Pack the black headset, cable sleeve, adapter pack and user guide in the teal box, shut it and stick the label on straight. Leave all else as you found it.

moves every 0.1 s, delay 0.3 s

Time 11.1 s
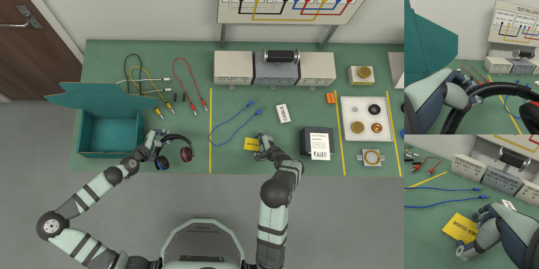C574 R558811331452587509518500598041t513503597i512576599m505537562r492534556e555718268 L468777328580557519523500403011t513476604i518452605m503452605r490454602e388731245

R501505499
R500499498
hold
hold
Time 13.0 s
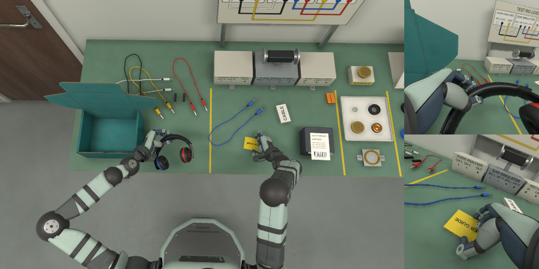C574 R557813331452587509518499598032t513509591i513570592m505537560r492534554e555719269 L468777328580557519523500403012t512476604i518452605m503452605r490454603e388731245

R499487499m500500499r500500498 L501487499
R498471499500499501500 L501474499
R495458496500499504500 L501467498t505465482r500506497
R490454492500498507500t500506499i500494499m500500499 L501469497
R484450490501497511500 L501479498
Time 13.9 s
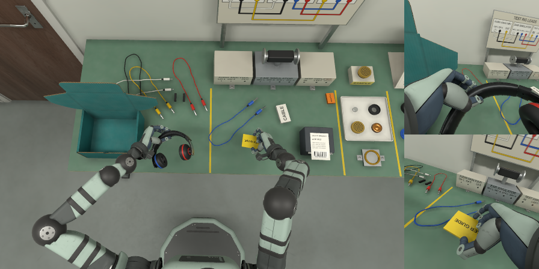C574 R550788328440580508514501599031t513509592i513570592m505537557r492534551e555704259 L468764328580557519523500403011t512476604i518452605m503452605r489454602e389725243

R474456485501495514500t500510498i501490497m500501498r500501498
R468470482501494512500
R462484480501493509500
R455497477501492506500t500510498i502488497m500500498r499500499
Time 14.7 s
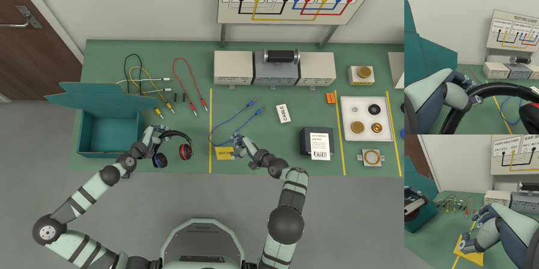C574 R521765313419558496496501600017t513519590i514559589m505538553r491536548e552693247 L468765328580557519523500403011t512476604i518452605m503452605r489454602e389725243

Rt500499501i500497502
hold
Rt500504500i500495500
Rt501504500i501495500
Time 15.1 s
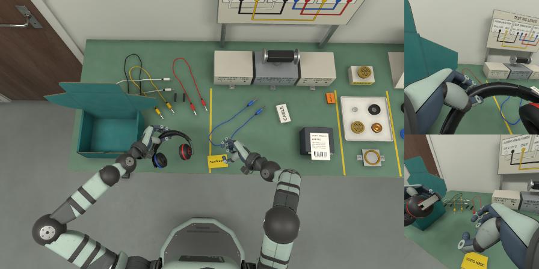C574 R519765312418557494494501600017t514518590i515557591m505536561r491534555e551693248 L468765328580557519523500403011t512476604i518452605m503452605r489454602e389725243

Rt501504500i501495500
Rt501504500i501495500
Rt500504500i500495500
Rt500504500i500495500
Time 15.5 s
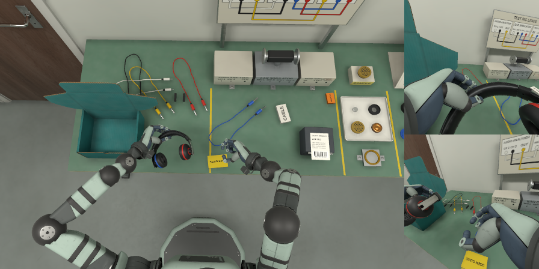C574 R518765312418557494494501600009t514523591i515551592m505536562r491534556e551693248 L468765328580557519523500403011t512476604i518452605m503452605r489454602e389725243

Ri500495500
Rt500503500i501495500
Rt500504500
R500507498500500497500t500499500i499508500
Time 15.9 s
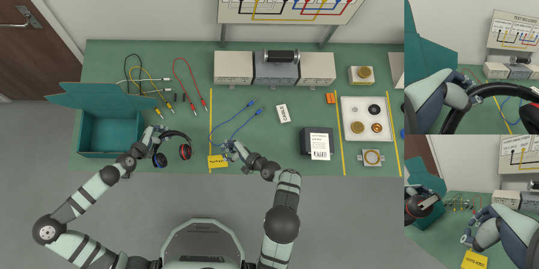C574 R519765312418557494494501600002t515527591i516545592m505536562r491534556e551693248 L468765328580557519523500403011t512476604i518452605m503452605r489454602e389725243

R500522498501499490500t500495500i498513500
R499534499502499485500t499491500i498515500
R499540499502499483500t499489501i498513500
R499540498501498483500t499490500i499512499e482510509
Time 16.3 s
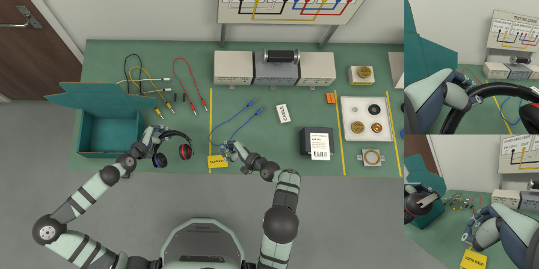C574 R519769311422562494493500600003t515528591i515549592m505537562r491534556e549694248 L468765328580557519523500403011t512476604i518452605m503452605r489454602e389725243

R499540498501498483500t498489500i499512499e490508508
R500539498502499484500t499488503i499512503e496508508
R502539497502499486500t499488506i499509506e502510511
R504537497501499490500i499507506e511513515
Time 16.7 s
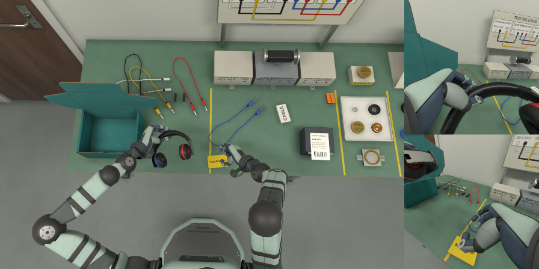C574 R518787312439579494491500600023t513515591i514565591m505537562r491534556e542698252 L468765328580557519523500403011t512476604i518452605m503452605r489454602e389725243

R506536496500500495500e514518519
R507528496
R505515497t500499501
hold
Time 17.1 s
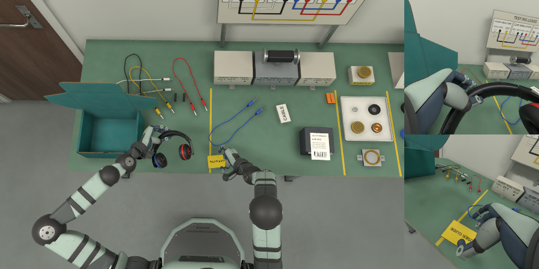C574 R520805311452587495490500600040t512504597i512575598m505537562r491534556e545703258 L468765328580557519523500403011t512476604i518452605m503452605r489454602e389725243

hold
hold
R500500499
R498501501 Lt505465482i498521490m501507497
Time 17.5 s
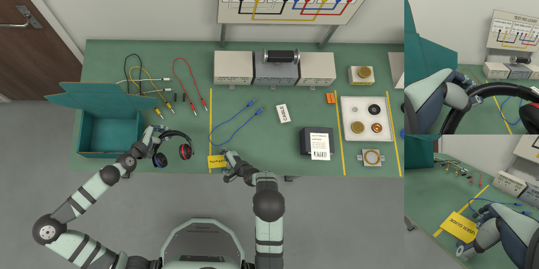C574 R521807311452587495490500600041t512503598i512576598m505537562r491534556e546705260 L468765328580557519523500403011t512476604i518452605m503452605r489454602e389725243

R497502501
R496502501
R496503501
R497503501
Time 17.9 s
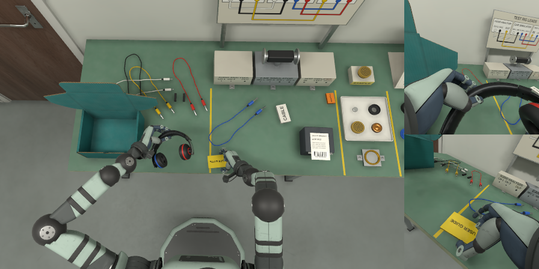C574 R520808311452587495490500600041t512503598i512576598m505537562r491534556e545706260 L468765328580557519523500403011t513476604i517452605m504452605r489454602e389725243

R497503501
R498503501501500499500
R499504500
R500505500500500500500
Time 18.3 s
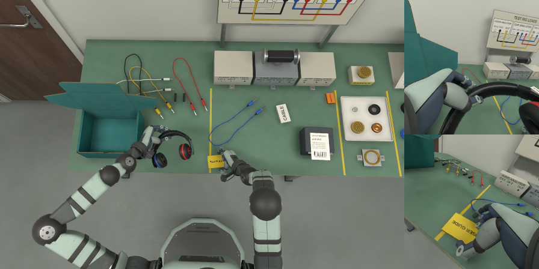C574 R518809312451587495490500600041t512503598i512576598m505537562r491534556e544707261 L468765328580557519523500403011t513476604i517452605m504452605r489454602e389725243

R500505499
R501505499
R501505499
R501505499
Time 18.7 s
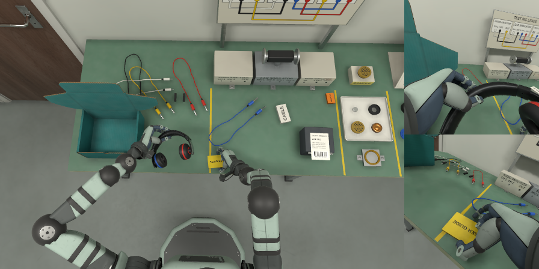C574 R517811312452588495490500600041t512503598i512576598m505537562r491534556e544709262 L468765328580557519523500403011t513476604i517452605m504452605r489454602e389725243

R501499499
hold
R500499499i500500501
hold
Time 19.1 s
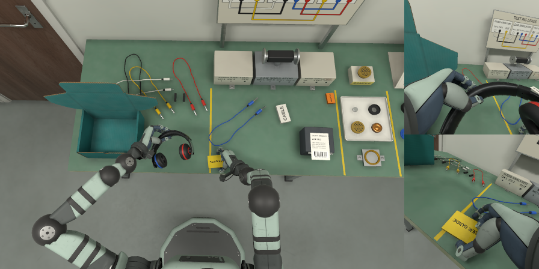C574 R518812312452588495490500600041t513503598i513576598m505537562r491534556e544710263 L468764328580557519523500403011t513476604i517452605m504452605r489454602e389725243

hold
hold
R500502499t500502498i500498498
R499503499t500505494i500495494
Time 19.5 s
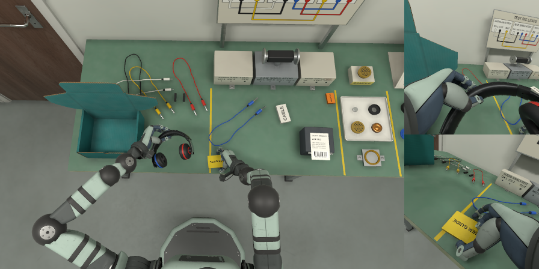C574 R517812312452588496490500600041t513503598i512576599m505537562r491534556e544709263 L468765328580557519523500403011t513476604i517452605m504452605r489454602e389725243

R498504498
R498505498t500504495i500495495
Rt500504497i500495497
R500502498t500504500i500497501
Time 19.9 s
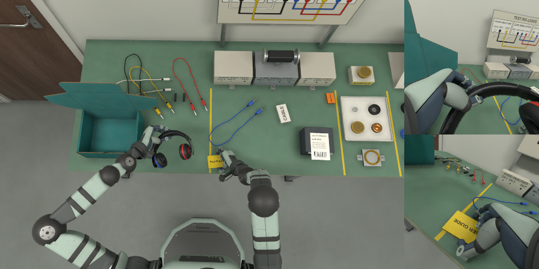C574 R517813312452588495490500600035t513507593i513572594m505537562r491534556e544710263 L468765328580557519523500403011t513476604i517452605m504452605r489454602e389725243

Rt500505500i501495501m500500498r500500498
hold
R500502499m500500497r500500497
hold
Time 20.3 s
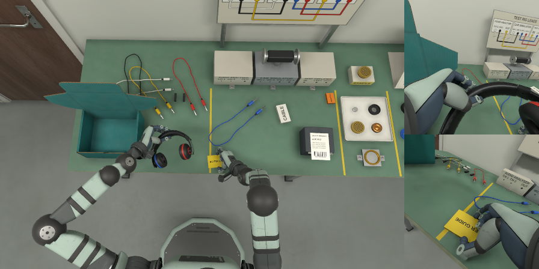C574 R517814312452588496490500600032t513509592i513571592m505537562r491534555e543711264 L468765328580557519523500403011t513476604i517452605m504452605r489454602e389725243

hold
R500496499
R500489499
R500481499
R501476499t500505499i500495499m500500499r500501499
R501471499
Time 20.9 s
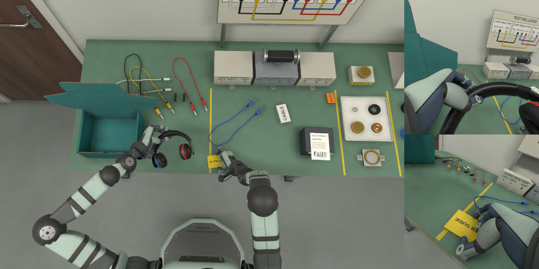C574 R516813312452588495490500600031t513509592i513570593m505537559r491534552e543709262 L468765328580557519523500403011t513476604i517452605m504452605r489454602e389725243

R501471499t500506499i500494499m500500498r500501498
R501480499t500507499i501492499m500500498r500500498
Rt500508498i501490496m500500498r500500498
hold
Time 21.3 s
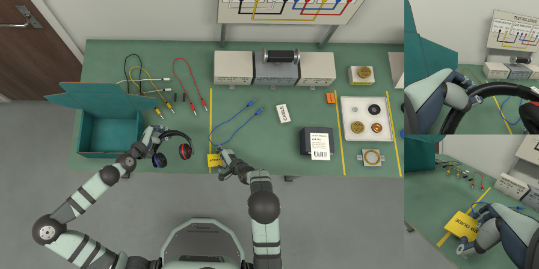C574 R516802312452588496490500600031t513510592i513570593m505537558r491535552e543701256 L468765328580557519523500403011t513476604i517452605m504452605r489454602e389725243

Rt499510498i501489496m500501498r500501498
R502497499500500501500
R503483499500501506500t499511498i502487497m500500498r500501498 Li499521489m500506498
R504468499500501512500
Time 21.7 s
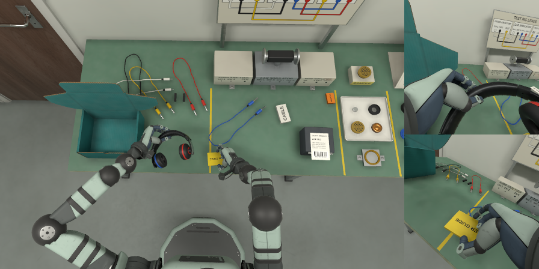C574 R516799312452588495490500600031t514511592i513571592m505537556r491535550e543700255 L468765328580557519523500403011t513476604i517452605m504452605r489454602e389725243

R505459498499501516500m500500498
R506458498499501517500
R506459498499502516500
R505460499499502516500e523492488
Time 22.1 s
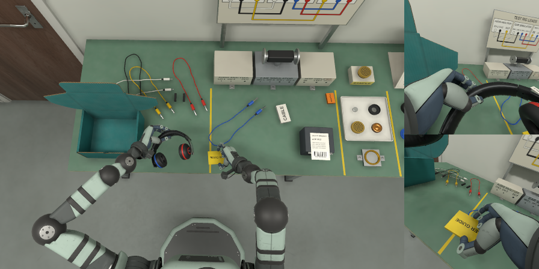C574 R517791312443582496491499600031t513510592i513571592m505537554r491536547e551696251 L468765328580557519523500403012t513476604i518452605m504452606r489454602e389725243

R504460499499501516500
R504462499499501515500
R504476498499501510500
hold
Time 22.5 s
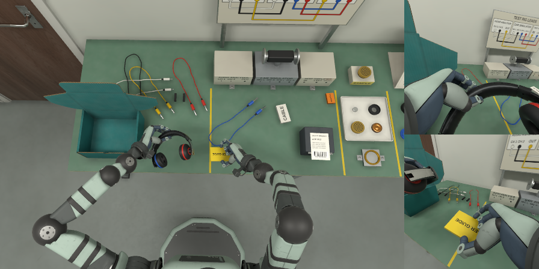C574 R518773312425566496494500600031t513510592i513571592m505537553r491536547e562692246 L468765328580557519523500403012t513476604i518452605m504452606r489454602e389725243

R500499499
hold
B500501501
B504506507
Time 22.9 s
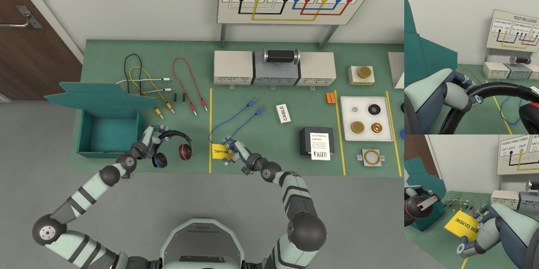C574 R519765311418557496495500600031t513510592i513571592m505537553r491536547e566691243 L468765328580557519523500403012t513476604i518452605m504452606r489454602e389725243

B509515518
B516527531
B522538544
B526547554
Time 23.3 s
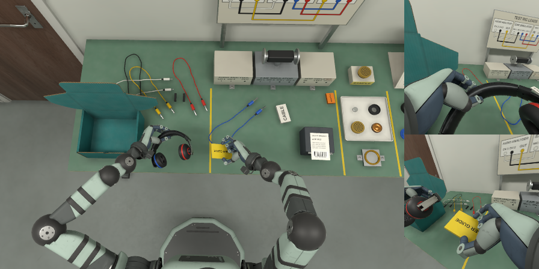C574 R517764312418557495493500600031t513510592i513571592m505537553r491536547e562691247 L466764328579557520524500403012t513476604i518452605m504452606r489454602e385725242

B529554561
B531558565
B531558566
B530556565
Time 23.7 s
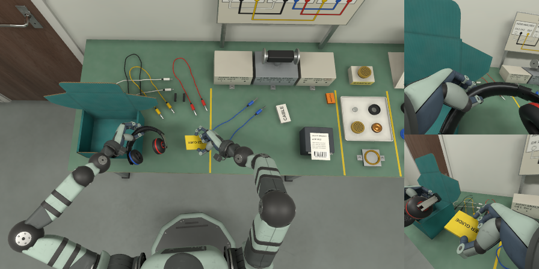C574 R483765324419557484480500598031t513510592i513571592m505537553r491536547e534691265 L430765333576557530537500407012t513476604i518452605m504452606r489454602e360725235

B527551559
B524544551
B520535541
B514524529
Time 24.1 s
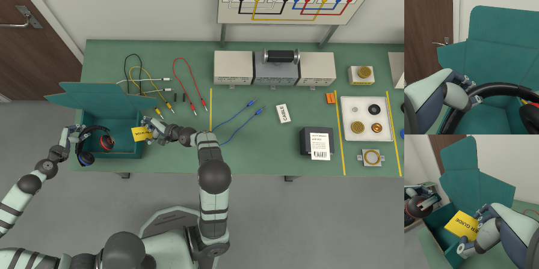C574 R433765330424557469462500593031t513510592i513571592m505537553r491536547e496691283 L379765329569557544554500416012t513476604i518452605m504452606r489454602e330725220

B507513515
hold
hold
hold
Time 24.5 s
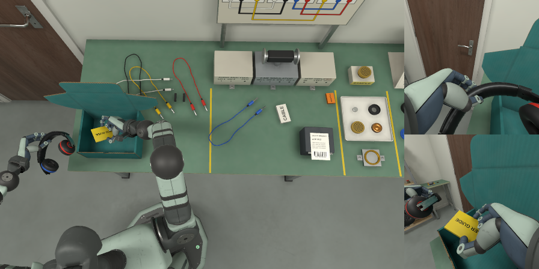C574 R404765330428557461452500588031t513510592i513571592m505537553r491536547e476691288 L351765323564557551563500422012t513476604i518452605m504452606r489454602e316725211

hold
hold
hold
hold
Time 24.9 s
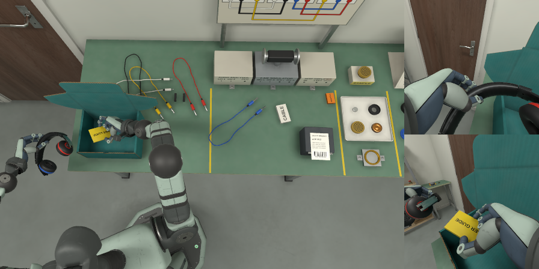C574 R405765330428557461452500588031t513510592i513571592m505537553r491536547e476691288 L352764322564557552563500422012t513476604i518452605m504452606r489454602e317725211

hold
hold
hold
R496504503502504495500
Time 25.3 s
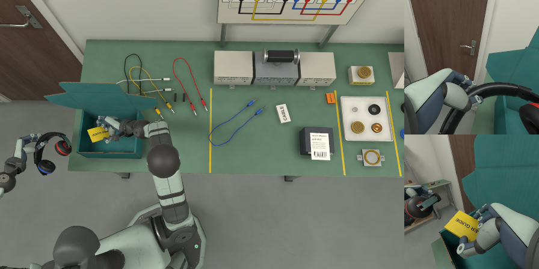C574 R404765330428557461452500588031t513510592i513571592m505537553r491536547e476691288 L351765322564557552563500422012t513476604i518452605m504452606r489454602e316725211

R491509506504508490500
R488511507505510487500
R488510507505510487500
R489510507505510487500
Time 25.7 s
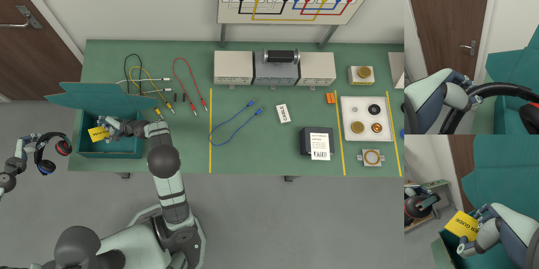C574 R403766331429561464455501590031t513510592i513571592m505537553r491536547e471690285 L352765323564557552563500422012t513476604i518452605m504452606r489454602e316725211

R489510508505510487500 Li499522489m500507497r502507497
R489511508505510488500e470504483
R490510507504509489500e477505488
R494506504503506492500e486504494 Lt505465482i500521489r501505498
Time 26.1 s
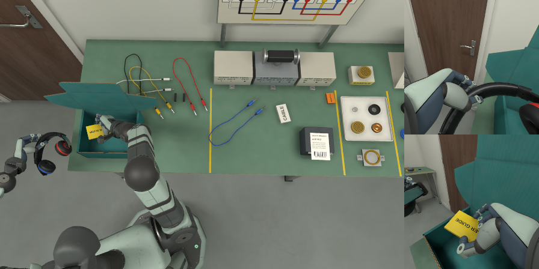C574 R398771335438575479469501595031t513510592i513571592m505537553r491536547e457689276 L351765322564557552563500422012t513476604i518452605m504452606r489454602e316725211

Re494502498
hold
hold
hold
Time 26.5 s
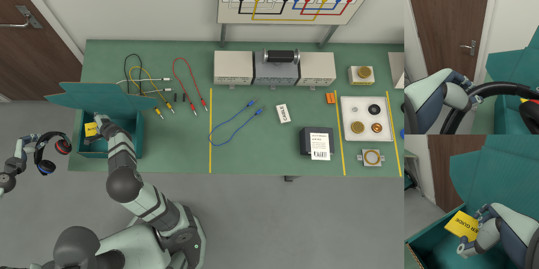C574 R394775338447584489479500598031t513510592i513571592m505537553r491536547e451690272 L351765322564557552563500422011t513476604i517452605m503452605r490454602e316725211

hold
R501500499
hold
R502500499
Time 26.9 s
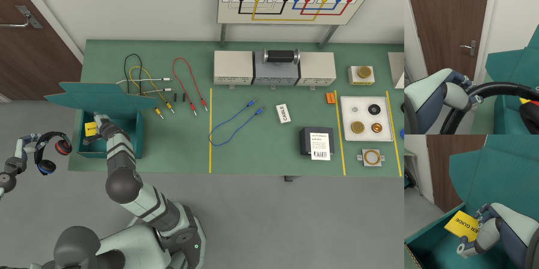C574 R394775338447584489479500598031t513510592i513571592m505537553r491536547e451690272 L351765322564557552563500422011t513476604i517452605m503452605r490454602e316725211

R502500499
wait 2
R500515504501500494500e496507511
R499531509502499489500e492514521
R499540508502499490500e494519529
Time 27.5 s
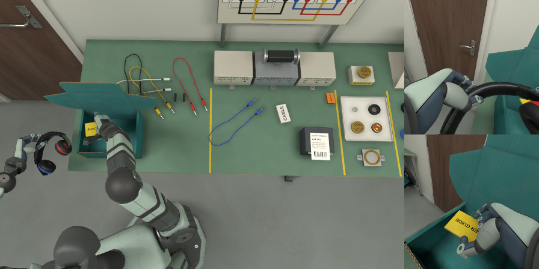C574 R394775338447584489479500598031t513510592i513571592m505537553r491536547e451690272 L351765322564557552563500422011t513476604i517452605m503452605r490454602e316725211

R500542505501500494500e498520532
R501542501e501522534
R502541499e498524531
R502536499501500500500e493524522
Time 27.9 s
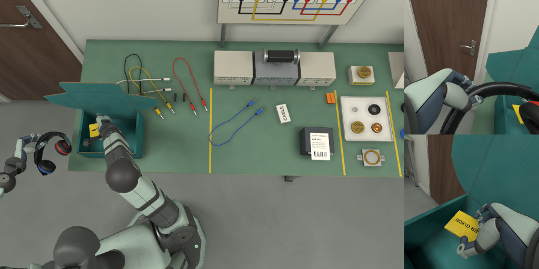C574 R394790341458590490479501598031t513510592i513571592m505537553r491536547e449696282 L351765323564557552563500422011t513476604i517452605m503452605r490454602e316725211

R502531499
R501525499
R501520499
R501511499
